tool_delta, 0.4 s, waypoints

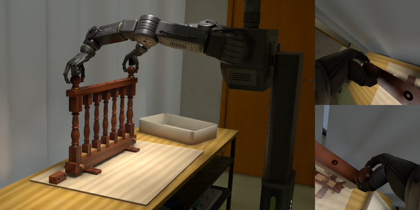R -128 240 2171, 1 100 0, -88 1 47, 50, tips 12 8 105, 20 70 105, 5 70 105, -8 33 55, -18 33 50. L -330 240 1720, 2 100 1, 79 -2 62, 49, tips 13 -8 104, 20 -70 106, 5 -70 105, -8 -34 56, -18 -32 50. Base. Camera 658, 1 19 98, 100 -4 0

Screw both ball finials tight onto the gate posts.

R501501501500500500499t500500500i500500500m501500500r499500500l500500500 L500498501t500499500i500500500m500500500r500500500l500500500 B500500500
